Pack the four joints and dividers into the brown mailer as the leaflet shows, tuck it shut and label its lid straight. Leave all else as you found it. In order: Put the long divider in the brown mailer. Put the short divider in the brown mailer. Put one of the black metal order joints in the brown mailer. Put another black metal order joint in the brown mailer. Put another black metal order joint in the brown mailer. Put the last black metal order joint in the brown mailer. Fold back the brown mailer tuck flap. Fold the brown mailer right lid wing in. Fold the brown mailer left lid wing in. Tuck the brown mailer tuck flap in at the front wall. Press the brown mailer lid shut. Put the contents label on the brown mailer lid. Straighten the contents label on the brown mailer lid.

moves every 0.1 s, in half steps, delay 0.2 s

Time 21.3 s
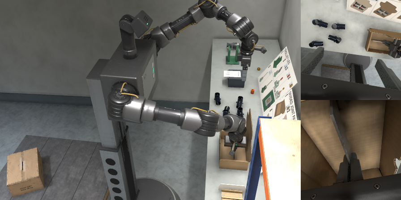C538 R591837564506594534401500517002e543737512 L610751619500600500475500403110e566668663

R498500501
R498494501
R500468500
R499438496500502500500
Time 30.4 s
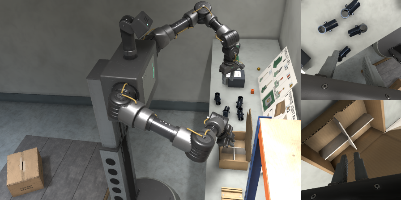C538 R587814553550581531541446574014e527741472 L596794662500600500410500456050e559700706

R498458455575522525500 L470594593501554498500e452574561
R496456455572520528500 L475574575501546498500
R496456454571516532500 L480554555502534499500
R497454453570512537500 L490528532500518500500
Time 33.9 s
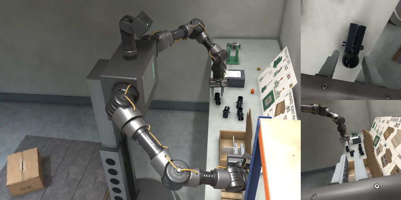C538 R584782520517500598598500483014e506753457 L589836686500600500400500503040e553726715

L499494498
L499470498
L499440498
L499416480
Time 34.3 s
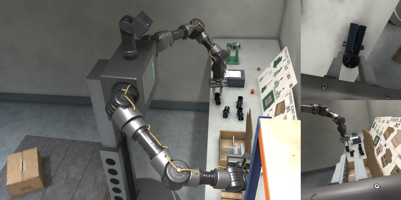C538 R584782521517500598598500483014e506753457 L589836686500600500400500503032e553725715

L496410455500502500500
L495428414500504500500e528468474
L493458384e551480444
L493480361501504502500e566492422
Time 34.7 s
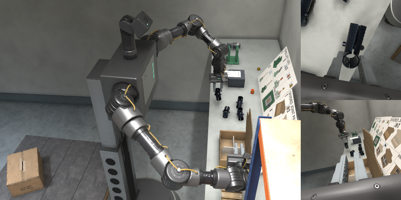C538 R584782521517500598598500483014e506753457 L588820679501600500400501504032e552718716

L492488357500504500500e565500414
L490492358500506500500e563502406
L489490360498506501500e563502396
L490488358e558502387
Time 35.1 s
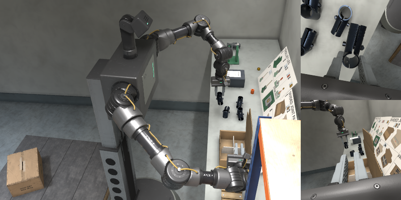C538 R584782520517500598598500483014e507753457 L587817656500600501400500506032e565717700

L490488358500504500500e549502385
L492490357500504500500e543504378
L492494359500506500500e537504370
L492496359498506501500e527506372
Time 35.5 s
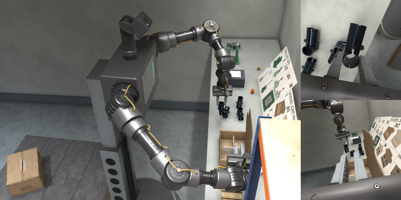C538 R584782520517500598598500483014e506753457 L585815629500600500400500509032e575718678

L490496360e520506368
L489500360498504501500e511512366
L490500360499504498500e502510363
L490504358499506498500e491508361
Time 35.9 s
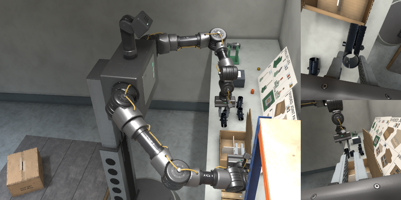C538 R584782521517500598598500483014e506753457 L584815602500600500401500512032e579719653

L490506360
L492506363500504500500
L492506374500504500500
L493504398
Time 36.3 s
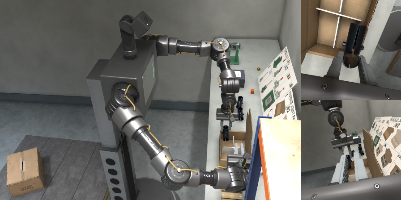C538 R584782520517500598598500483014e507753457 L582816573500600500401500515032e576721627

L494502427498502499500
L498500461498502499500
L500500485
hold
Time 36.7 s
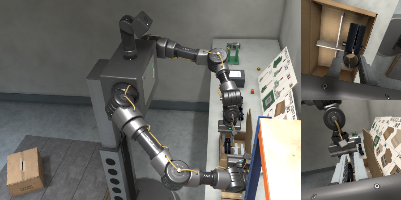C538 R584782520517500598598500483014e507753457 L581816557500600500401500517032e570723611

hold
hold
L500526500
L498556501
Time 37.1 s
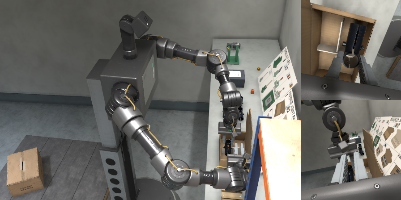C538 R584782520517500598598500483014e507753457 L581817557500600500402500517032e570723611

L499580502
L501580502
L500566500
L499548498
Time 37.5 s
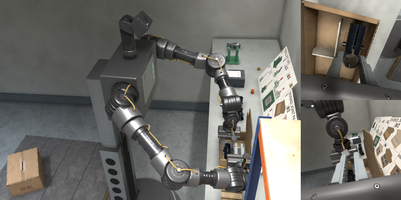C538 R584782520517500598598500483014e507753457 L581829557500600500402500517032e568732609

L500524500
hold
hold
hold
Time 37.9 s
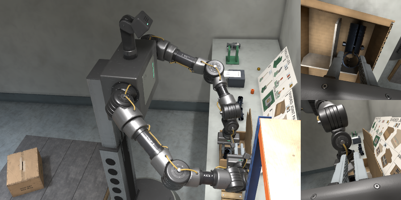C538 R584782520517500598598500483014e507753457 L581836557500600500402500517032e566736608

L500500500500500500510
L500500500500500500506
hold
L498498501
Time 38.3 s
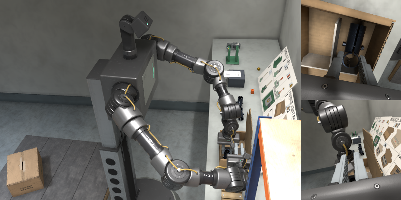C538 R584782520517500598598500483014e507753457 L581836557500600500402500517033e566736608

L498482501
L500454500e513462509
L506428513e525444522
L514418538e534434547
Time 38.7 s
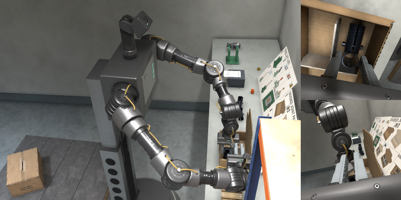C538 R584782520517500598598500483014e507753457 L581834557500600500402500517038e567734609

L526432572500502500500
L540460607500504500500
L549486632501506502500
L554498643501506502500
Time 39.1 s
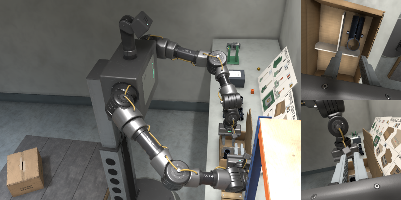C538 R584782520517500598598500483014e507753457 L584820565501600500402501518038e574724622

L551500641501506502500
L551498640500506500500e514480619
L550496638500506500500
L551496640502506499500
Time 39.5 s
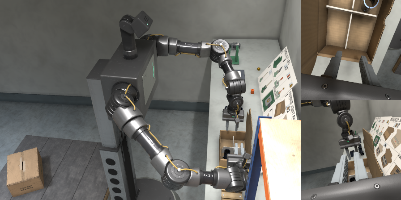C538 R584782521517500598598500483014e507753457 L594819591500600500402500522038e579721646

L551498640
L553496639500504500500
L553496639500506500500
L551496640500506500500e483488583
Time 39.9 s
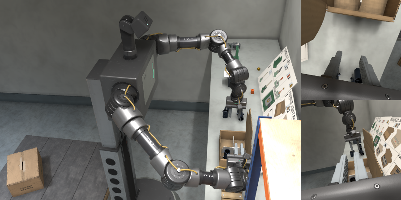C538 R584782520517500598598500483014e506753457 L603819617500600500403500525038e578718666

L551496640500506500500e483488573
L551496640500506500500e482488563
L552496635500506500500e485494550
L551498631502504499500e486504539
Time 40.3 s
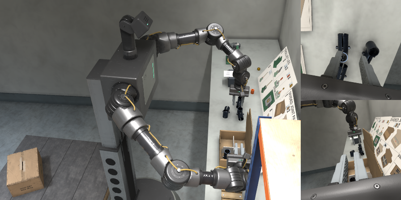C538 R584782520517500598598500483014e506753457 L614818647500600499405500530038e574716680

Re499496498 L544498614502504499500e488514532
L531498591
L520496557500502500500
L510500528
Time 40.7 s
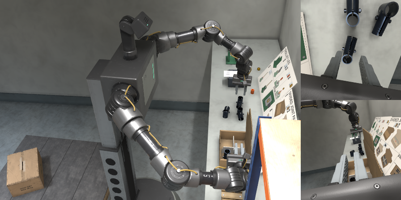C538 R584782521517500598598500483014e506753457 L623818669500600500405500532038e572718687

hold
L500500500
hold
L500504500499500498512
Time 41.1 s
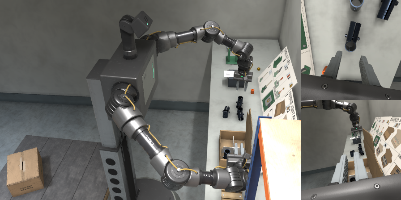C538 R584782520517500598598500483014e506753457 L624818673500600500406500533038e572718687

L500524500499502498500
L498550499500502500500
L499572498
L499578498500502500500
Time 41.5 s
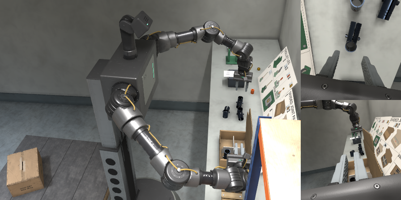C538 R584782521517500598598500483014e506753457 L624822673500600500406500534050e572721686

L502568499
L500552500
L500528500
L498512501
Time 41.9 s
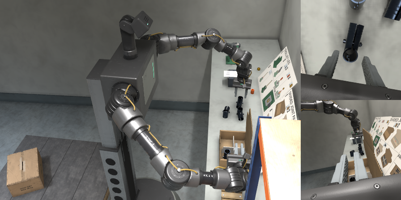C538 R584782520517500598598500483014e506753457 L624834672500600500406500535050e572731681

hold
hold
L500498500500500500460
L500498500500500500460
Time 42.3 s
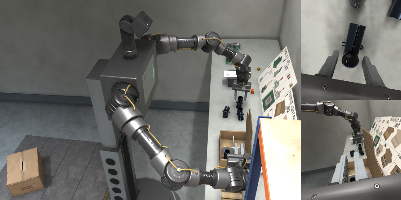C538 R584782520517500598598500483014e506753457 L624836672500600500406500535050e572732681

L500500500500500500460
L500500500500500500464
hold
hold
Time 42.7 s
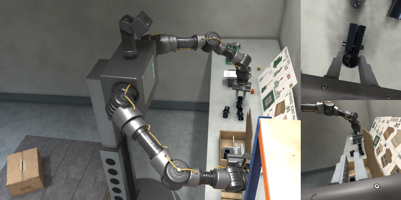C538 R584782520517500598598500483014e506753457 L624836672500600500406500535032e572732681

L500482500
L500452500
L494422487
L484404463500498500500
L467416426500496500500e499436519
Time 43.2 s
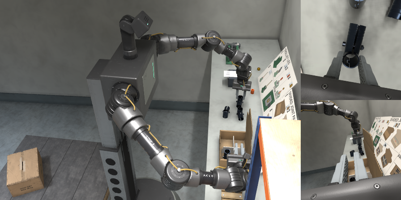C538 R585782520517500598598500483014e506753457 L624831673500600500406500535032e572726684

L454446392501494502500e506456492
L441474369501492502500e512478474
L441486361501492502500e515490456
L441488361498492501500
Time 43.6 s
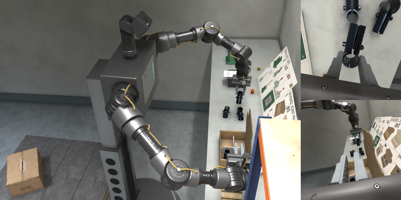C538 R584782521517500598598500483014e506753457 L616818654500600500405500531032e573717685

L439490361498492501500
L437490360498492501500
L439490359500492500500
L439492359501492502500e520504399
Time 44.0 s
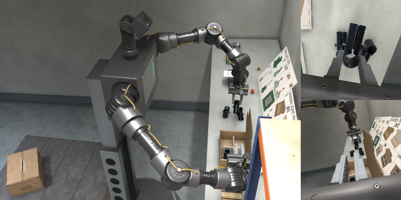C538 R584782521517500598598500483014e506753457 L605816628501600500403501526032e576718674

L440496359501494502500
L442500363500494500500
L443504366498494501500
L448508386498494501500
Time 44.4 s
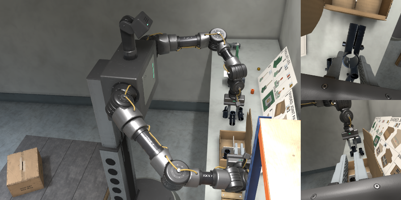C538 R584782520517500598598500483014e506753456 L595815605500600501402500522032e579719654

L459510412498494501500
L474506443
L488502472
hold
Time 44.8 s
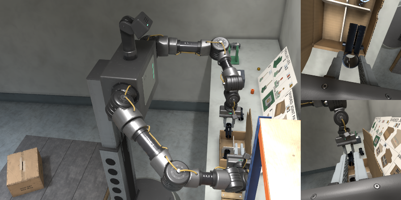C538 R584782520517500598598500483014e506753456 L586816585500600500402500518032e578723639

hold
hold
L499528502e498512494
L499558502
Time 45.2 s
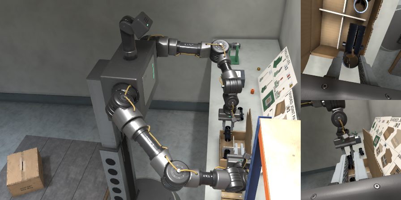C538 R584782520517500598598500483014e506753456 L585816583500600500402500517032e578723638

L499580502
L502578501
L502564501
L501548502
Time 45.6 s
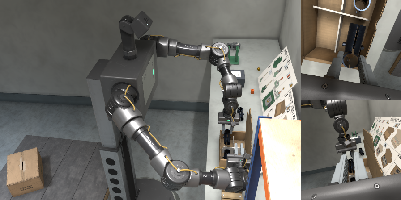C538 R584782520517500598598500483014e506753457 L585829583500600500402500518032e576731636

L498524501
hold
L500500500
hold
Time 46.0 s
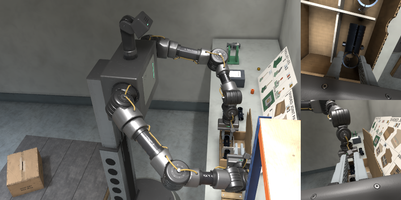C538 R584782520517500598598500483014e506753457 L585835583500600500402500518032e575735635

hold
L500500500500500500510
L500500500500500500506
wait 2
L498484501
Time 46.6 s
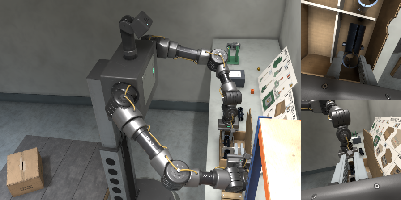C538 R584782520517500598598500483014e506753457 L585835583500600500402500518038e575735635

L498458501
L503430510
L506418529502502499500e514438536
L511430563500504500500e515444569
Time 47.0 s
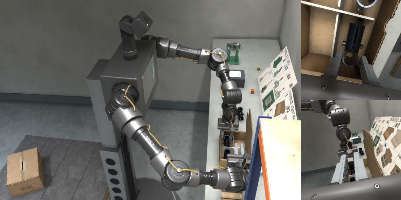C538 R584782520517500598598500483014e506753457 L585831583500600499402500518038e577731637

L515456602500508500500e510458599
L521482629501510502500e504478619
L524492641501512502500e495480626
L524496641501510502500e488482622
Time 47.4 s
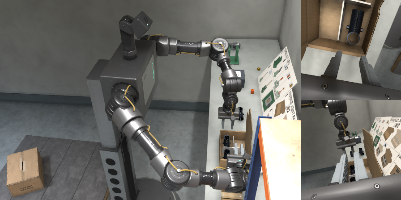C538 R584782520517500598598500483014e506753457 L588819599501600500402501522038e579723653

L522496639500510500500
L522494635500510500500
L521496631500510500500
L519496615500508500500
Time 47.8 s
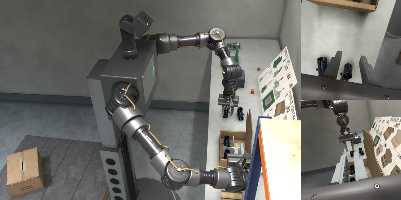C538 R584782520517500598598500483014e506752457 L592818623500600500404500528038e575720676

L515496591502506499500
L509496556502504499500
L505498526
L502500506500502500500
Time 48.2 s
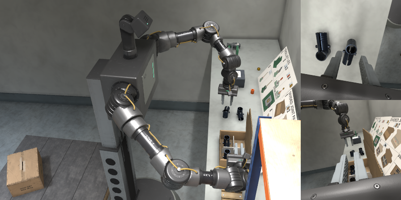C538 R584782521517500598598500483014e506753457 L595818643500600500405500533038e570718690

hold
L500500500500500500500
L500504500500500500512
L495524491e506508486
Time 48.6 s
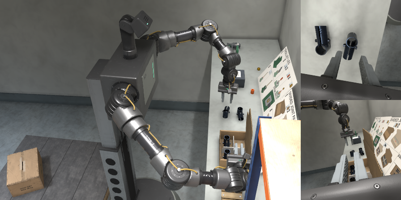C538 R584782520517500598598500483014e506753457 L596818645500600500406500534038e570718691

L493548483
L492568479
L494576485
L495570491
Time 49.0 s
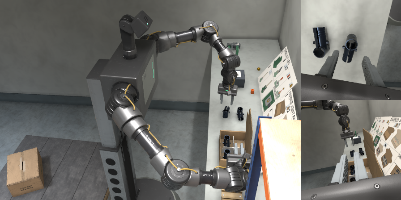C538 R584782520517500598598500483014e506753457 L595825642500600500406500534050e571722688

L498556499
L500530500
hold
hold
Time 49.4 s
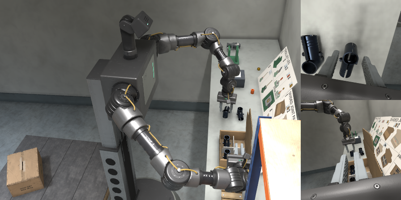C538 R584782520517500598598500483014e506753457 L594836641500600500406500534050e571730684

hold
hold
L500500500500500500460
L500500500500500500460
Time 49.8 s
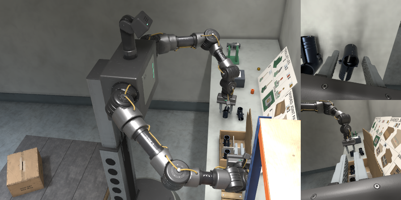C538 R584782520517500598598500483014e506753457 L595836641500600500406500534050e571730684

L500500500500500500460
L500500500500500500460
hold
hold
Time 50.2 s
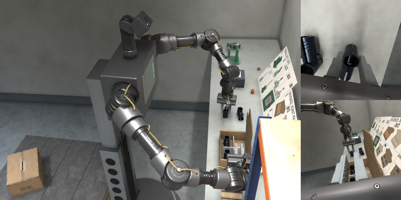C538 R584782520517500598598500483014e506753457 L595836641500600500406500534032e571730684

L498494501
L500468500
L499436496500502500500
L493408481499518498500e505440505
L481402462501536498500e511432489
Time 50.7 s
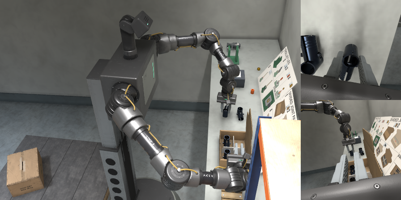C538 R584782521517500598598500483014e506753457 L595829641500600500406500535032e571727686

L469418438501558498500
L462446423503572497500
L461464411503580495500
L463474409503582495500
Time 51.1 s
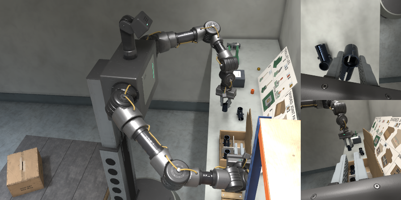C538 R584782521517500598598500483014e506753457 L590816631502600500422502562032e574716682

L464478408503582495500
L471482408503582495500e517478412
L476486405503582495500e514480409
L481492401505582495500e511486404
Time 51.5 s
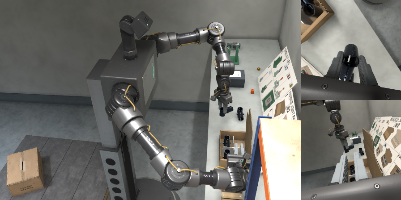C538 R584782521517500598598500483014e506753457 L583812614506600500465502594032e577712667

L485496398505582495500e506490401
L489498399504582493500e500490394
L489498399507582494500
L491498399507582494500
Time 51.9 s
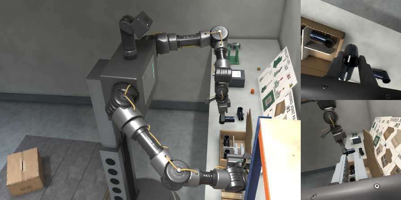C538 R584782520517500598598500483014e506753457 L580811595509600499519499598032e579710648

L491498399509582493500
L493500400508582492500
L499500405508582492500
L507504411509582493500
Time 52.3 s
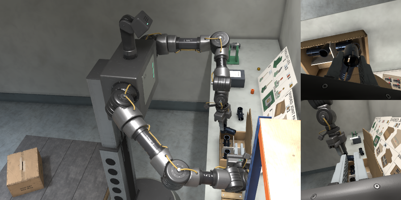C538 R584782520517500598598500483014e506753457 L579811576512599499566493575032e576708628

L524508423511582493500
L542512435511582493500e469494425
L562516448510580491500e477510446
L574518459510574491500e487528466
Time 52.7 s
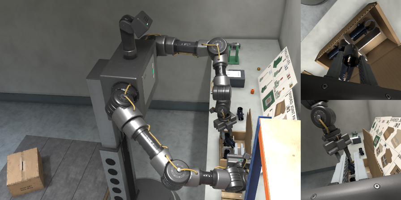C538 R584782520517500598598500483014e506753457 L584813560516599498596485522032e571708612

L567518473509560493500e493542481
L552514484507546496500e497540488
L529508492503526497500e498522494
Le500508500
